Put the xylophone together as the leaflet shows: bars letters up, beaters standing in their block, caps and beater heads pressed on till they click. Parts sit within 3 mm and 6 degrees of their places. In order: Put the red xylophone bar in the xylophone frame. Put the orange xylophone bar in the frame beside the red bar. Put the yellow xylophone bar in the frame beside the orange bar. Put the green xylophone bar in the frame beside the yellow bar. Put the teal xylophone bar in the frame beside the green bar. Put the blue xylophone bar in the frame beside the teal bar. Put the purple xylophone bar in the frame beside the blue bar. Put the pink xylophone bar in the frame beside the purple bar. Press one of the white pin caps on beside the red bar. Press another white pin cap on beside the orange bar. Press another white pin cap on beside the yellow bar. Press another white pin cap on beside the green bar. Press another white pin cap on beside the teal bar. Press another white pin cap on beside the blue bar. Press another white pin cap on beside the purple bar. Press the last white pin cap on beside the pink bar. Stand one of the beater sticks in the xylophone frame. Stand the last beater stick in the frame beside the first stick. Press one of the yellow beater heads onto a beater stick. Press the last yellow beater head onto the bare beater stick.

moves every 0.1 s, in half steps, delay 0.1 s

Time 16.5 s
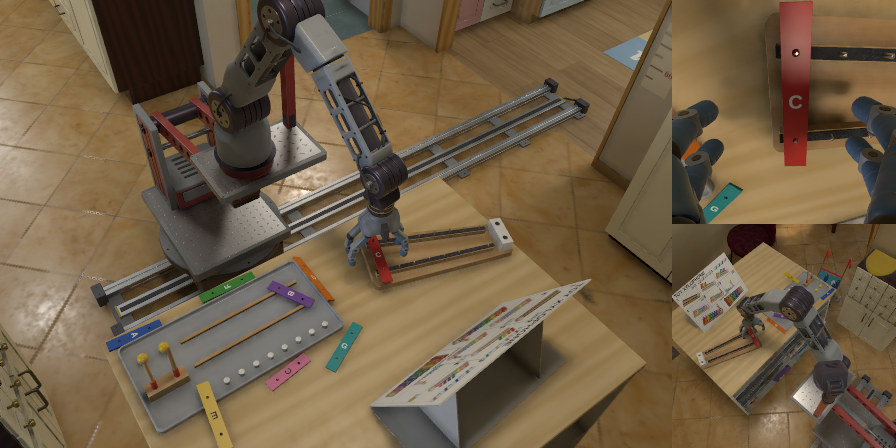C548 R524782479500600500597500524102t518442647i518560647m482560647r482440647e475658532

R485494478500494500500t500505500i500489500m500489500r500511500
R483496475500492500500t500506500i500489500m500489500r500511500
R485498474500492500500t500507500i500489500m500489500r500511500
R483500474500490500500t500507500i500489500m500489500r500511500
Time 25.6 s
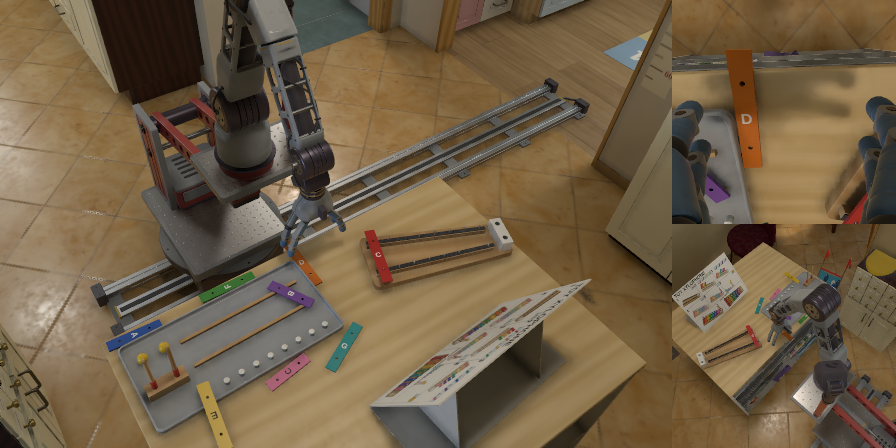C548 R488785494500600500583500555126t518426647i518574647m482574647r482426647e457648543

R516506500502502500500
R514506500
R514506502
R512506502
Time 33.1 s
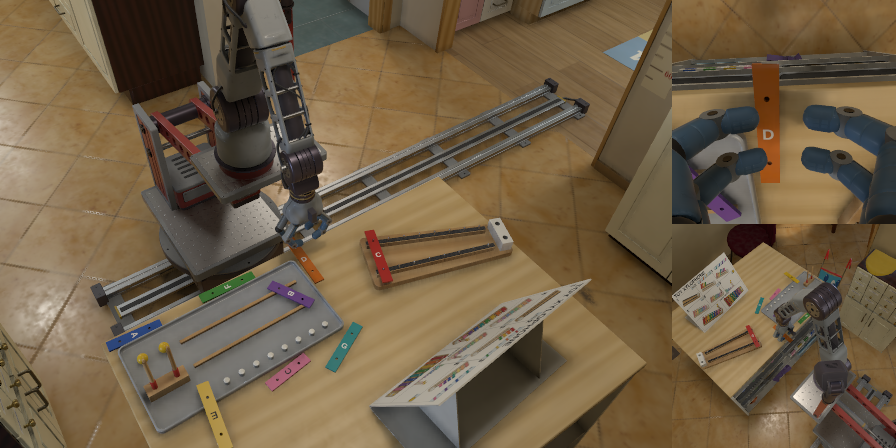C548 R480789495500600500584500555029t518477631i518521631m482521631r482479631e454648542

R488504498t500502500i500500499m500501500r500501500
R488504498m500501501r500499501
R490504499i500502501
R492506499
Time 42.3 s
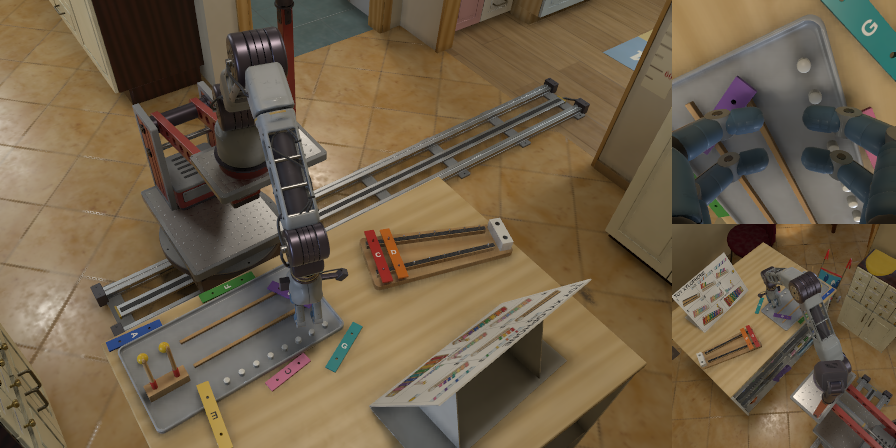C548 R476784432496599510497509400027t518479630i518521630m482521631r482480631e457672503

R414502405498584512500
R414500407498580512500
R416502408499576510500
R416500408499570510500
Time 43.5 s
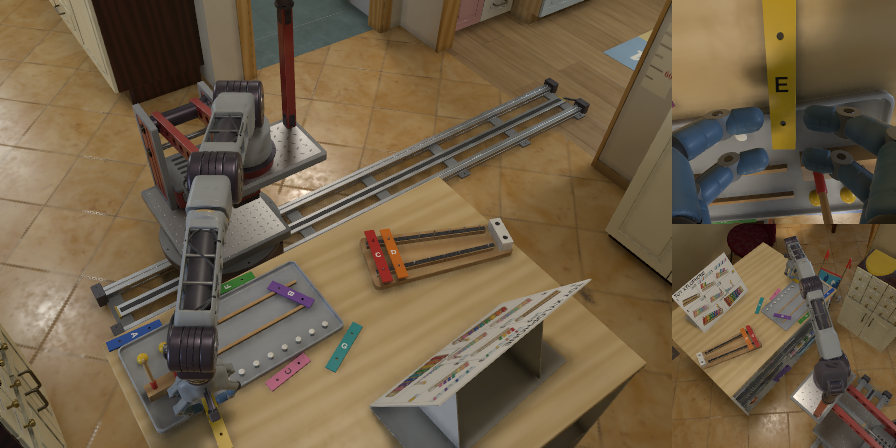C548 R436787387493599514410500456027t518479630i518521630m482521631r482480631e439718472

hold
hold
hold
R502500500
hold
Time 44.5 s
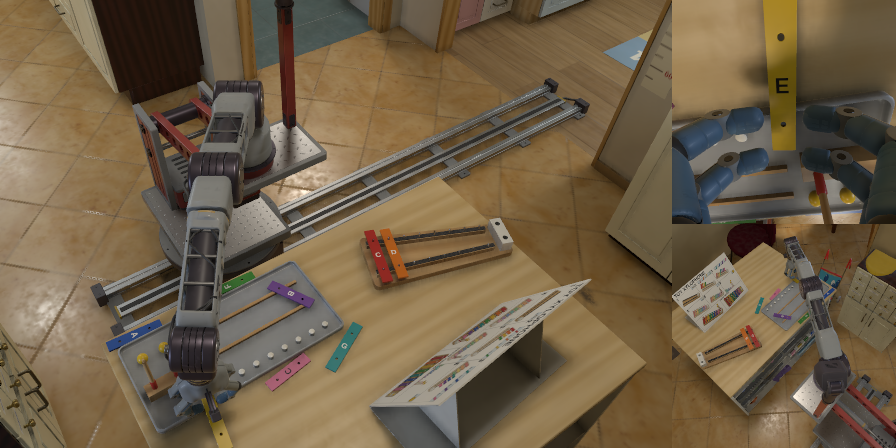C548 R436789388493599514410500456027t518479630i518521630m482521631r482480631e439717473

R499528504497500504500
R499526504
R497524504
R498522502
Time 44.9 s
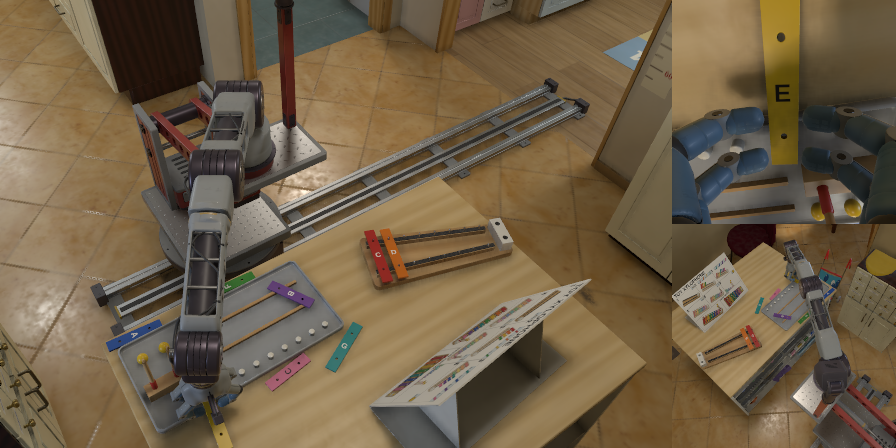C548 R436795388491599513410498455027t518479630i518521630m482521631r482480631e439716473

R498518502
hold
hold
R500500500
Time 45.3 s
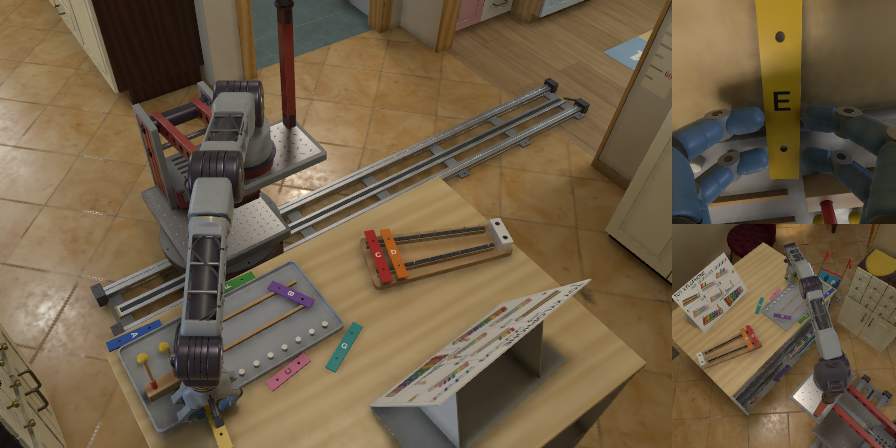C548 R436798389491599513410498456027t518479630i518521630m482521631r482480631e439716473

hold
Rt500502500i500499500m500498500r500502500
Rt500505500i500495500m500495500r500505500
hold
R500502500t500504500i500495500m500498500r500501500
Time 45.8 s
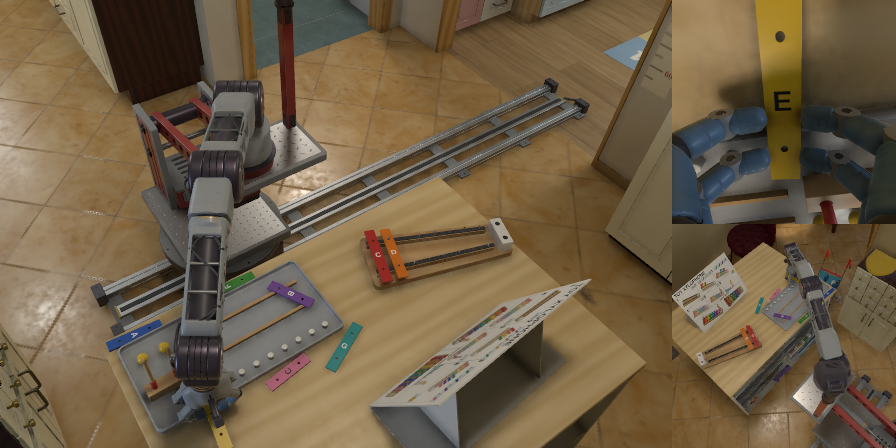C548 R436797389491599513410498456021t518482630i518519631m482519631r482482631e439716473

Rt500500499i500498499m500497498r500503498
Rt500502498i500495497m500494497r500506497
hold
Ri500496498m500495498
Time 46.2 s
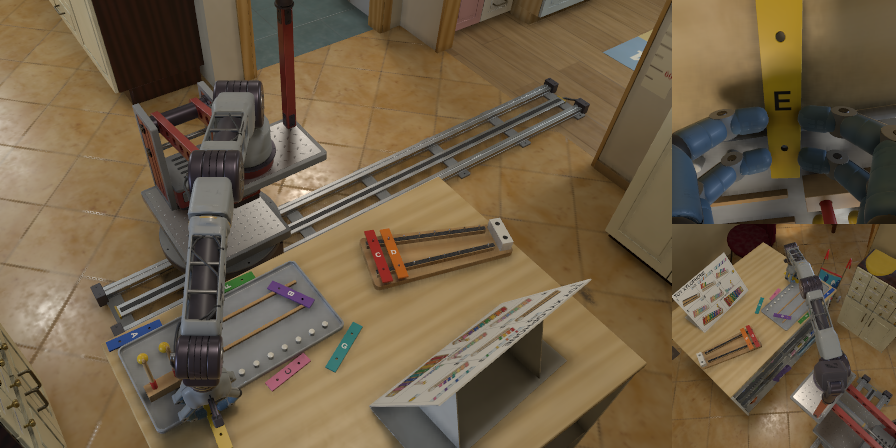C548 R436797389491599513410498456021t518482630i518518630m482518630r482482630e439716473

Ri500495498m500494498
R500502500t500503498i500494497m500493497r500507497
R500498500t500504498i500493497r500508496
R504486501i500492496m500492496r500509496
R510474503t500505498m500491496r500510496
R522470513500494500500i500491495m500490495r500511495
R535474523500486498500t500506497i500490495m500489495
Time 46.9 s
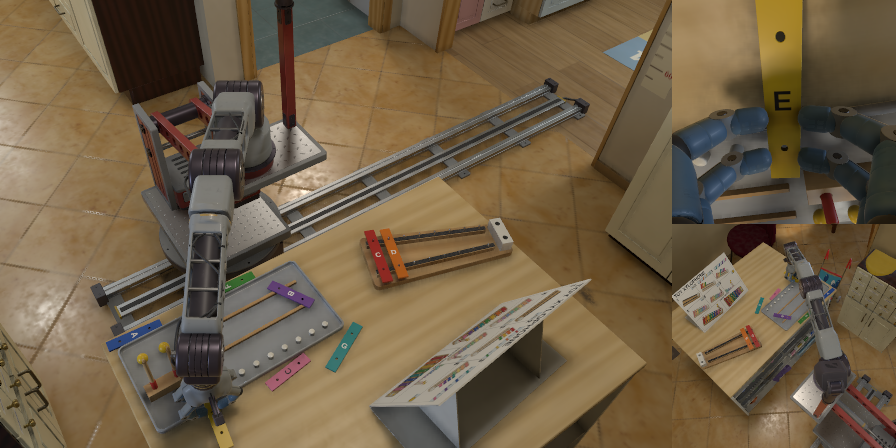C548 R438793390491599513411498454020t518482630i518518630m482518630r482482631e440712474

R546480535501478496500i500489494m500488494r500512493
R553486544503472496500t500507496r500513493
R564486551503464496500
R571490558503456494500
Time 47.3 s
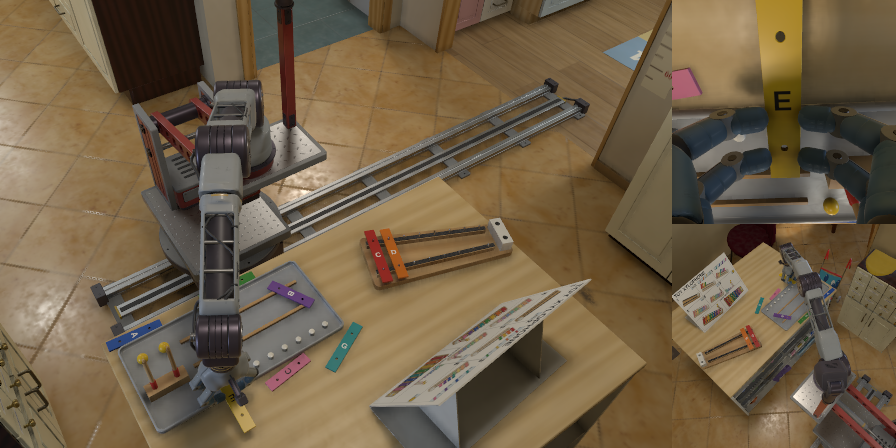C548 R448790397491599512420500440020t518482630i518518630m482518630r482482631e446698481

R576490563501450492500
R576492563501446490500
R576490563503440490500
R576492563503436492500
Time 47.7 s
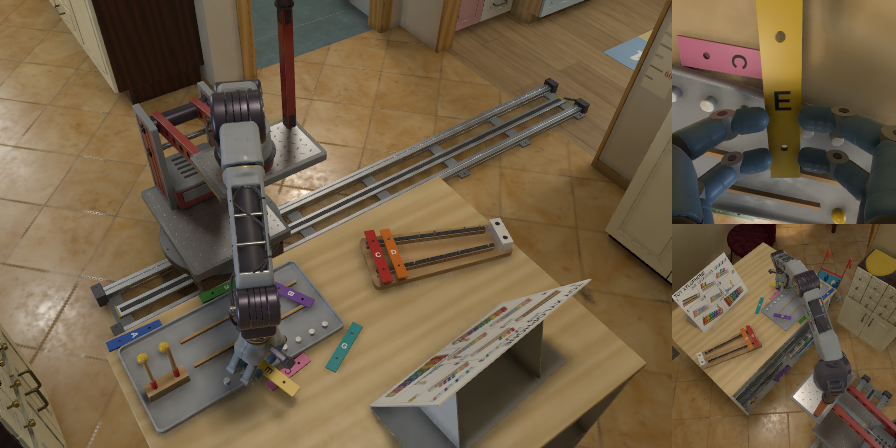C548 R464788411492599510450505414020t518482630i518518630m482518630r482482631e454685490

R576492563501434492500
R576492565501434492500
R576492565503432492500
R576490563503428492500
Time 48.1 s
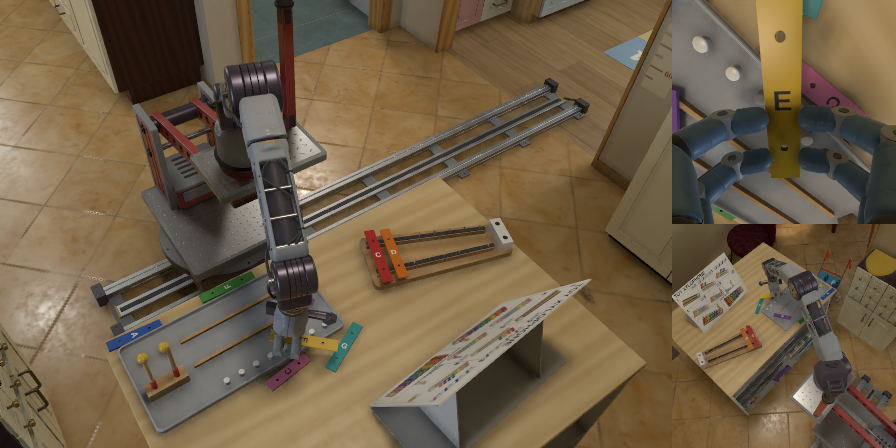C548 R480787425493599508498508400020t518482630i518518630m482518630r482482631e461676499

R576492563501428492500
R576492563501428492500
R576492563501428492500
R576492563501430492500
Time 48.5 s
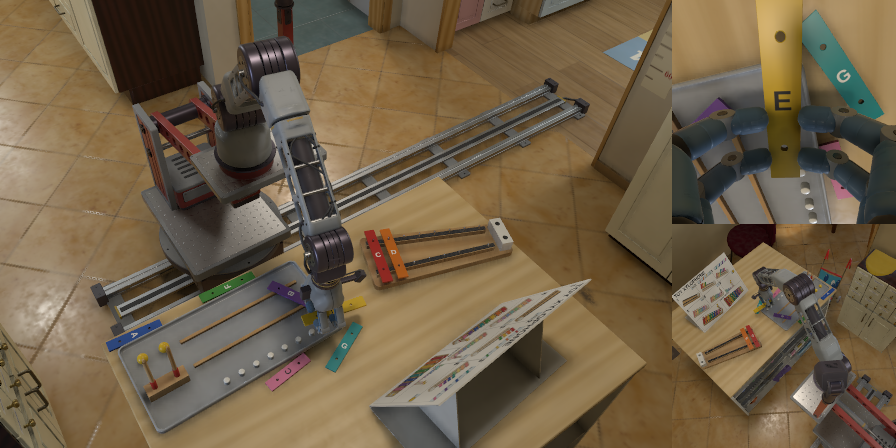C548 R499785440495600505557507418020t518482630i518518630m482518630r482482631e468670509

R576494565501430494500
R576494565499432496500
R576494563499434496500
R576494563501436496500
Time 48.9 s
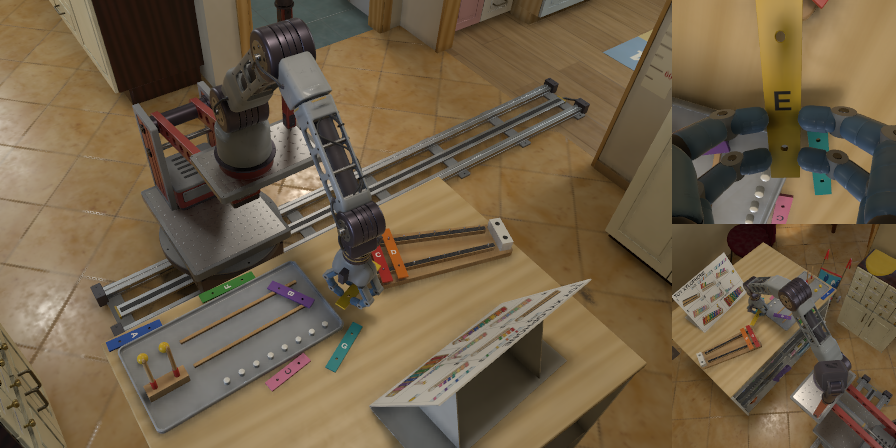C548 R516783454497600503590504457020t518482630i518518630m482518630r482482631e475667517

R576498563501440496500
R576498563499444496500
R576500563499448496500
R574502565498452498500
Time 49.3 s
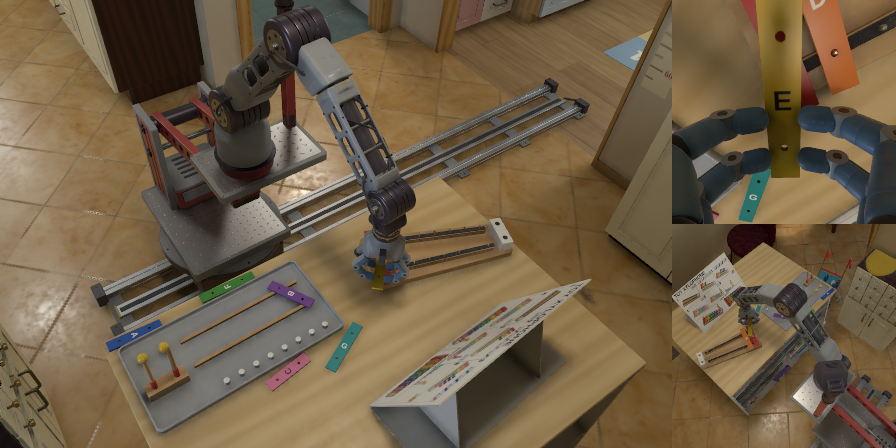C548 R530783466498600501600502494020t518482630i518518630m482518630r482482631e482665525

R570504560498460498500
R563506553500470498500
R549512541500480498500
R534514529500490500500
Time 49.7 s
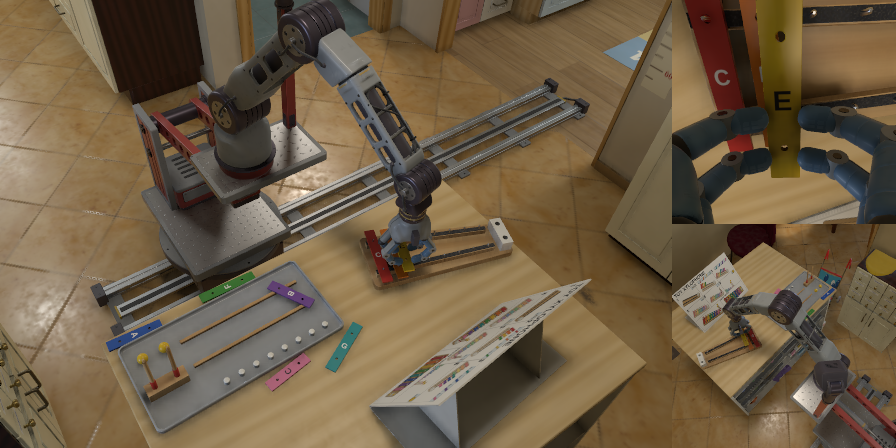C548 R546785479499600500597501523020t518482630i518518630m482518630r482482631e488666530

R518510515
hold
hold
R500508498
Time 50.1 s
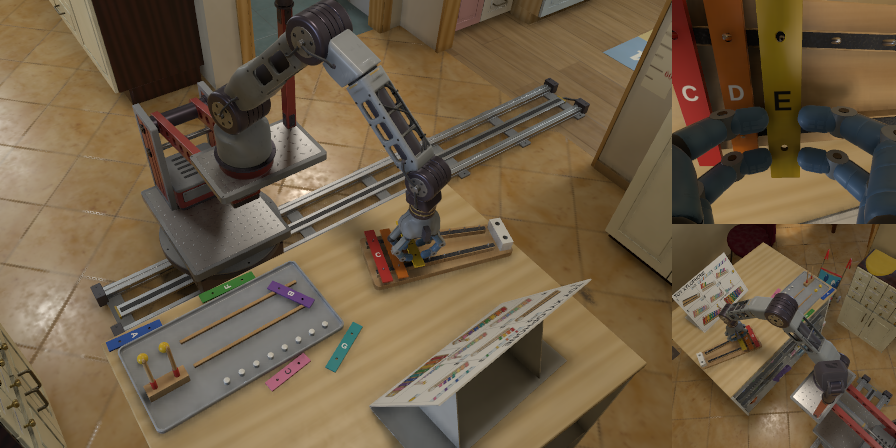C548 R548786481499600500597501524020t518482630i518518630m482518630r482482631e490667530

R502518498500502500500
R502520498
R500516500
R500516500
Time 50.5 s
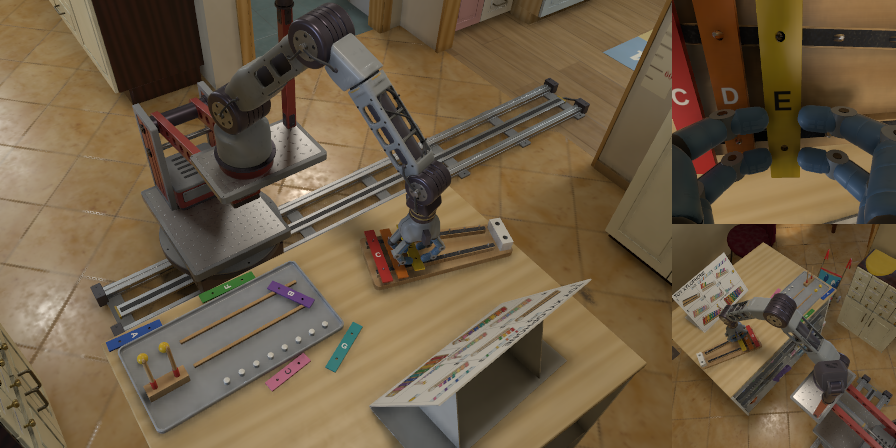C548 R548790481499600500597501523020t518482630i518518630m482518630r482482631e492669529

R500516500
R500512500
R500508500
hold
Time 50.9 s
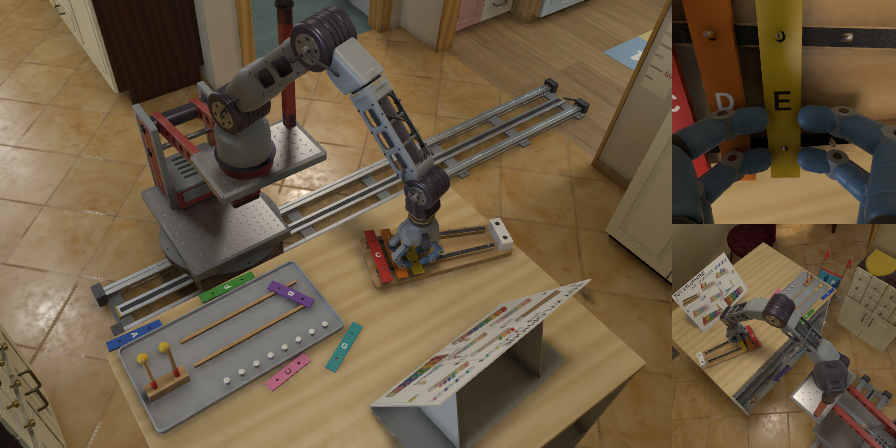C548 R548792481499600500597501523020t518482630i518518630m482518630r482482630e493670528

hold
R500502500t500505497i500491496m500491496r500510495
Rt500502499i500497499m500497499r500504499
Rt500499500i500501500m500501500r500500501
Rr500499500
Rt500498500
Rt500498500i500502500m500502500r500498500
Rt500498500r500498500
Rr500498500
R496496499r500498500
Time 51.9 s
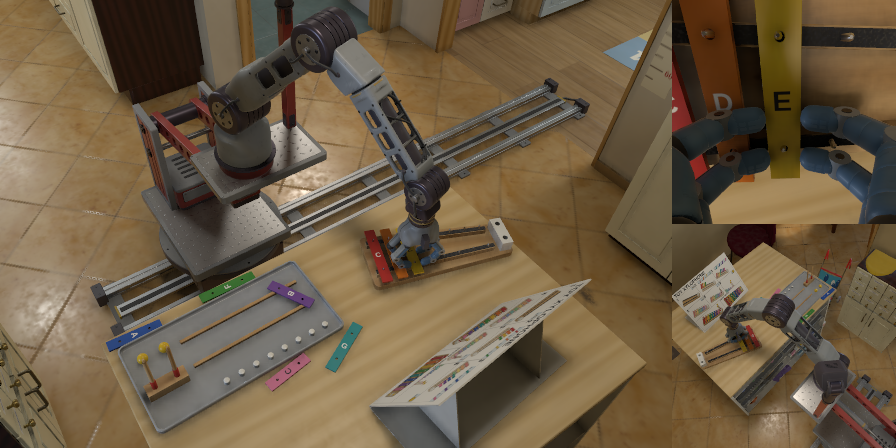C548 R548793481499600500597501523025t518480630i518520630m482520630r482480630e493670528

R480478497
R457462492500498500500
R424468483500496500500
R396484476500494500500
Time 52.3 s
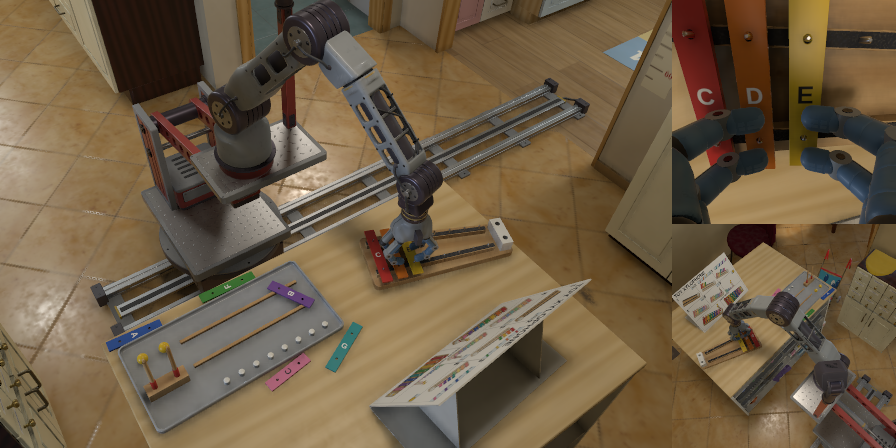C548 R536787478499600500597501525026t518479630i518520630m482521630r482479630e486665529

R384494474500494500500
R382498474500492500500
R382500474500490502500
R382500474500490502500
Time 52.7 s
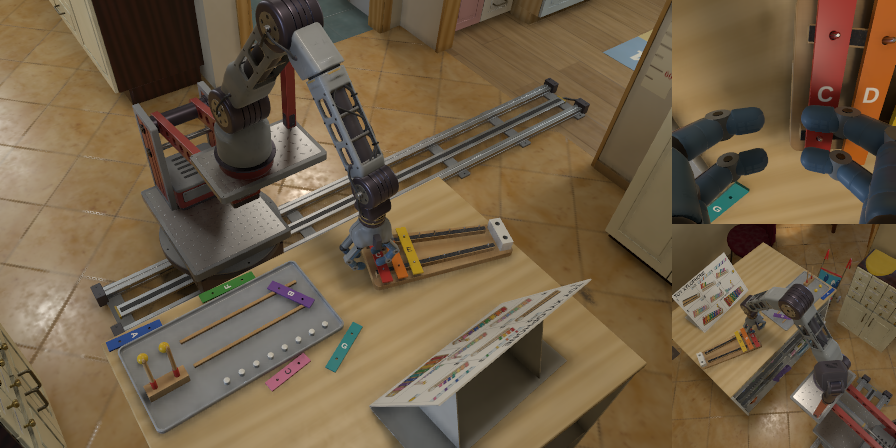C548 R510786473499600500595500532026t518479630i518520630m482521630r482479630e472659528

R382500476500490502500
R382500476500490500500
R384500476500490500500
R382500474500488502500
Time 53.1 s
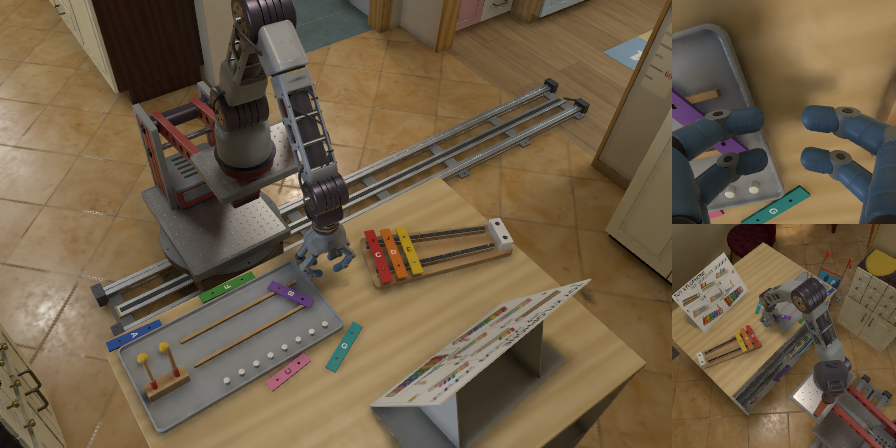C548 R488786468500600500593499538026t518479630i518520630m482521630r482479630e459655527

R382500474500488502500
R382500474500490502500
R382500476498490502500
R384500476498488502500
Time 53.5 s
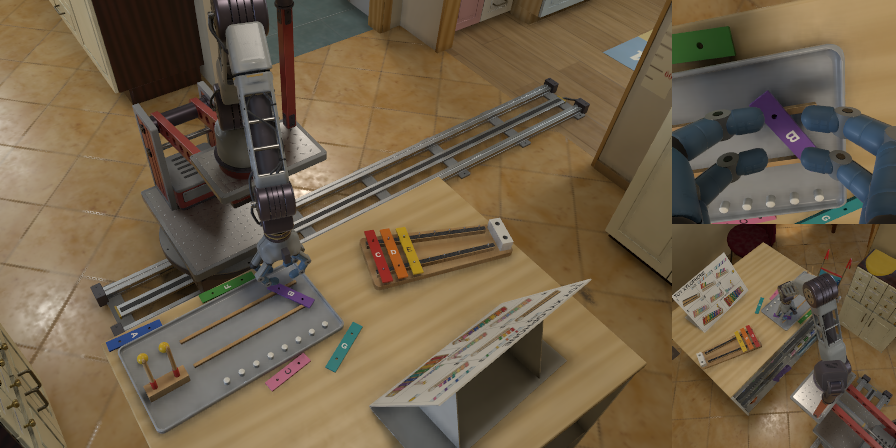C548 R459786462500600500588500547026t518479630i518520630m482521630r482479630e448654525

R384500474500488502500
R382500474500490502500
R382500474500492502500
R384502476500492502500
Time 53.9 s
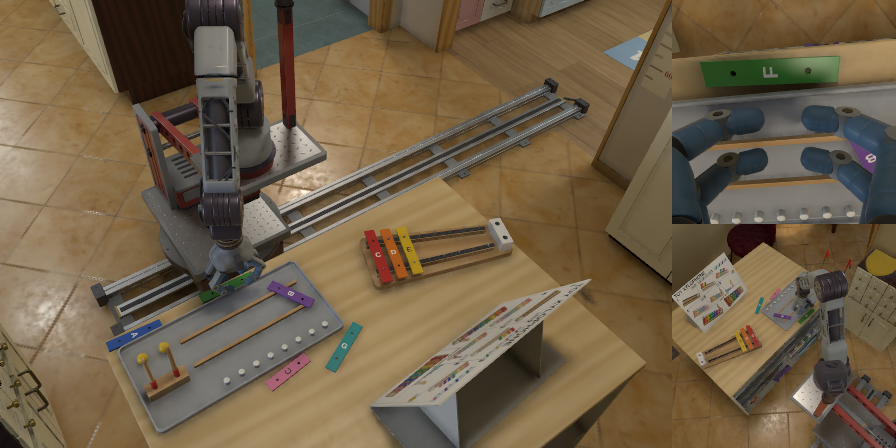C548 R437786457501600500585500553026t518479630i518520630m482521630r482479630e437655522

R388508477500492502500
R394514479500494502500
R418522483
R445528488
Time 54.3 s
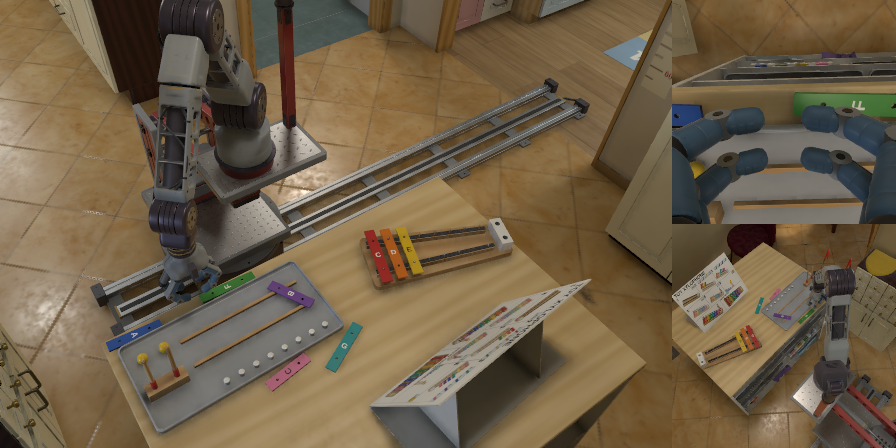C548 R415789453501600500583499556026t518479630i518520630m482521630r482479630e426659517

R473520492
hold
hold
R502500500500498500500
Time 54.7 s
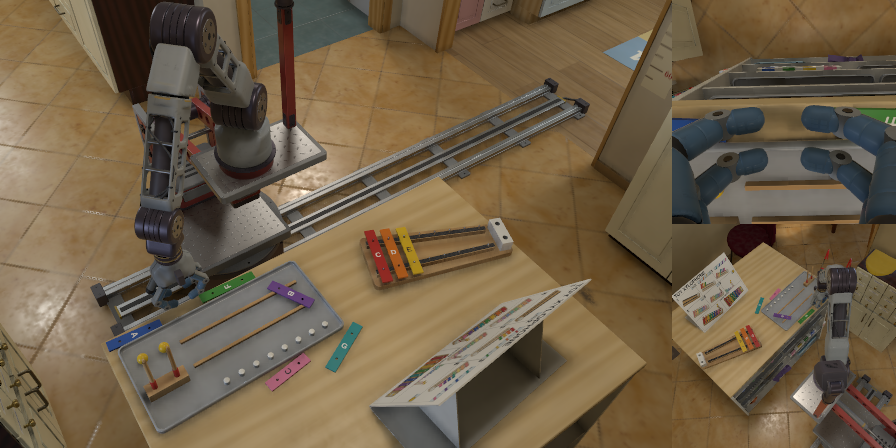C548 R412792452500600500583500556026t518479630i518520630m482521630r482479630e425660515

hold
R500500500500500500500
hold
R502510500
R504524501
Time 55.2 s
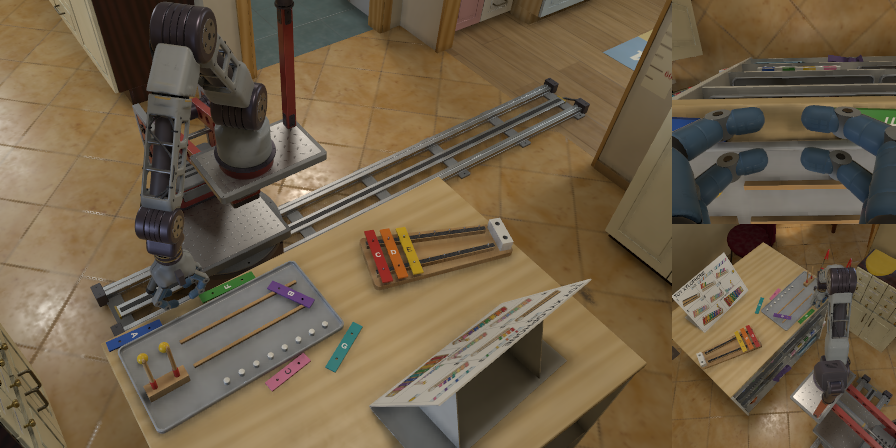C548 R412792452500600500582500557026t518479630i518520630m482521630r482479630e425660515

R504532501
R504532503
R502530500
R502524500
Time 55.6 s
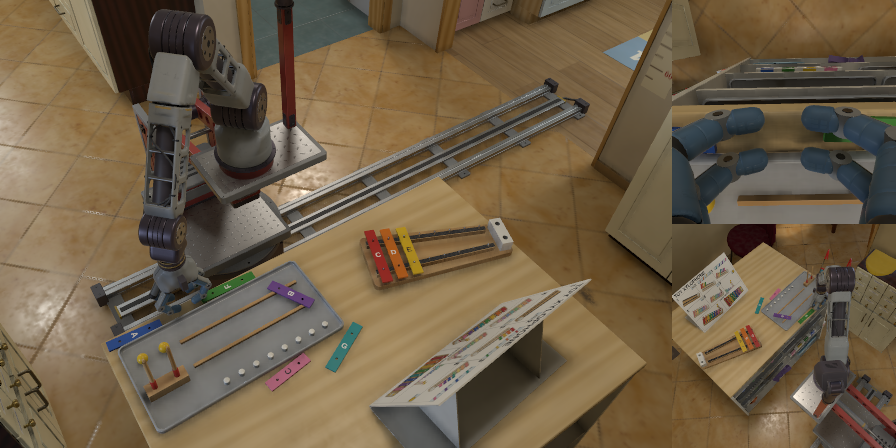C548 R413798452500600500582500557026t518479630i518520630m482521630r482479630e424663511

R503514496
R503504494
R505500493
R505500493
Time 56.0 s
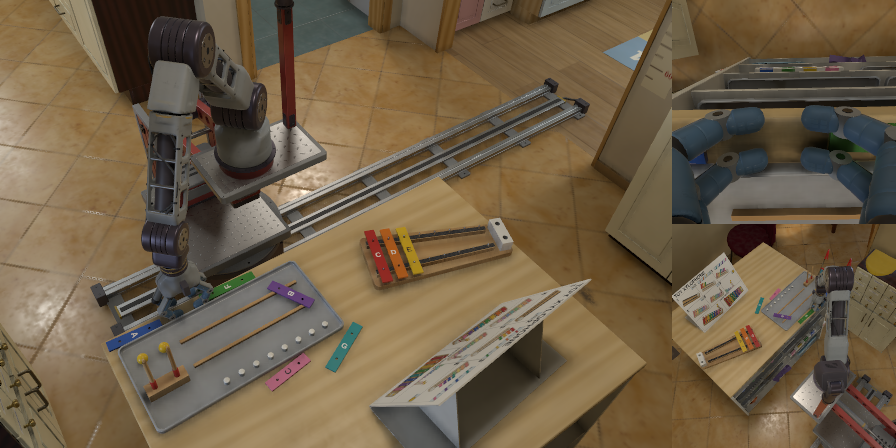C548 R413801451500600500582500557026t518479630i518520630m482521630r482479630e424665509

R507500491
R508500489
R508500489t500500501
R506500489
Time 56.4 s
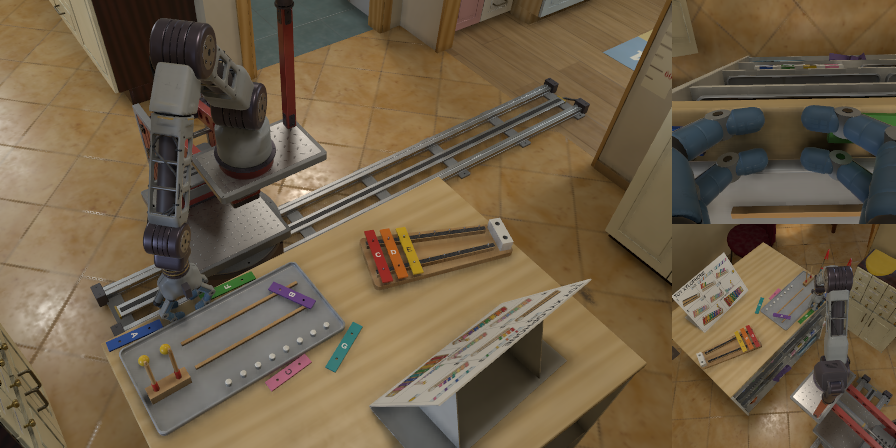C548 R415801449500600500582500557026t518479630i518520630m482520630r482479630e425665508

R508500487m500501500
R508500489m500501501
R507500491
R507500491
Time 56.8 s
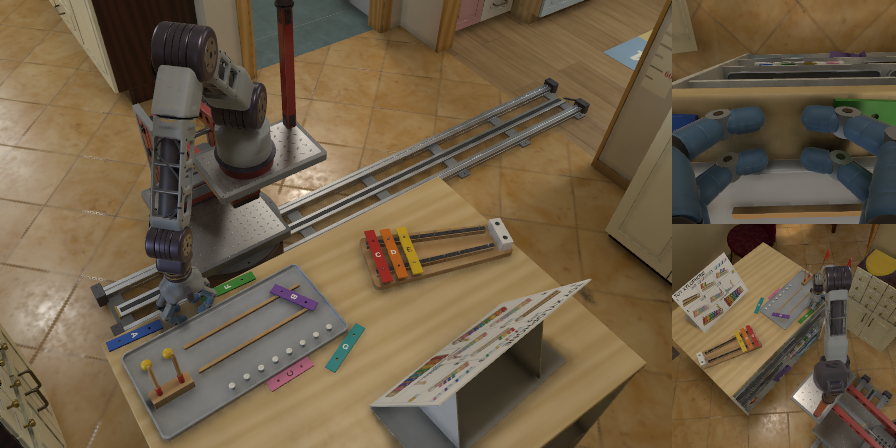C548 R416801447500600500582500557026t518479631i518520630m482521631r482479630e426666507

R507500491
R505500491
R505500491
R505502493
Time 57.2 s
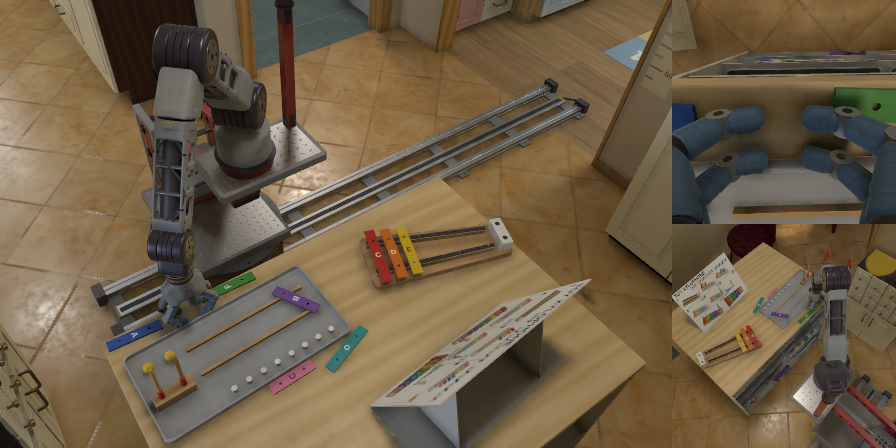C548 R417801445500600500582500557026t518479631i518520630m482521631r482479630e426667506

R505502493
R505500495m500501500
R502498498
R498490502500504500500
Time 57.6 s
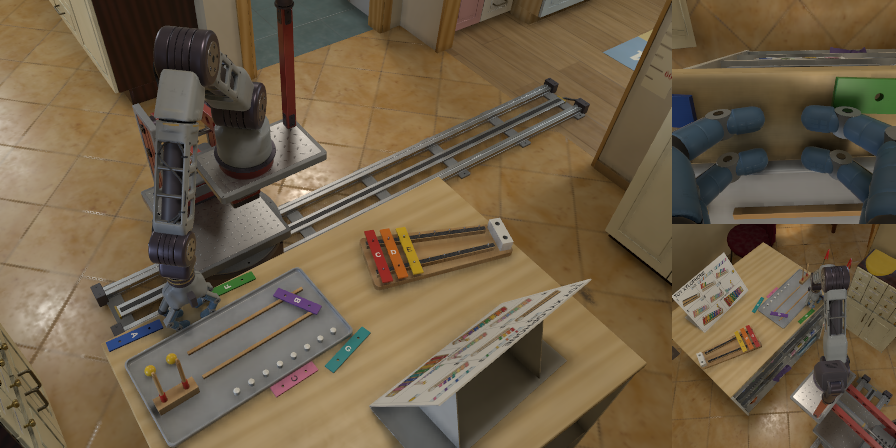C548 R418801444500600500582500557026t518479631i518520630m482521631r482479630e427667506

R499466506500512500500
R507444509500526500500
R517452521500552500500m500499500
R528474532500578500500
